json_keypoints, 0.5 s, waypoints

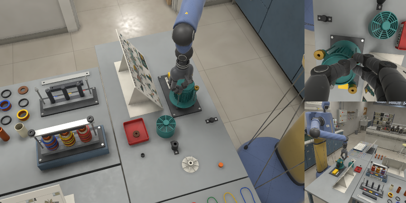R 674 -302 200, -1 -1 -100, 100 5 -1, 0, tips 0 -9 175, 15 4 175, -15 4 176. Base. Camera 1033 485 1357, -15 -54 -83, -96 27 0
{"arm": {"points": [675.5, -301.8, 320.5, 664.1, -302.9, 200.6, 684.0, -301.9, 200.4], "thumb": [0.0, -8.6, 174.8], "index": [15.2, 3.8, 175.4], "middle": [-15.2, 4.0, 175.7]}, "base": [0.0, 0.0, 0.000]}

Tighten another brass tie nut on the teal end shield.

{"arm": {"points": [677.1, -300.2, 319.6, 666.8, -297.1, 199.7, 686.2, -302.1, 199.5], "thumb": [0.0, -7.6, 174.8], "index": [15.2, 6.8, 176.4], "middle": [-15.2, 6.0, 176.7]}}
